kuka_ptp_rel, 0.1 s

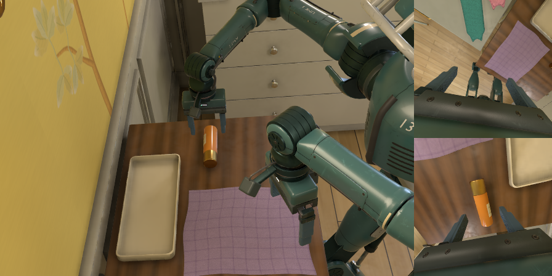R joints 114 75 -121 108 -87 81 -39, 406 -384 84, 0 0 -100, 94 -34 0, 71. L joints 125 34 -97 101 -59 97 -112, 400 116 300, 0 0 -100, 0 -100 0, 110. Torso joints 354. Base. Camera 673 676 1103, -17 -70 -69, -94 33 -10

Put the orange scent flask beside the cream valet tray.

; hold
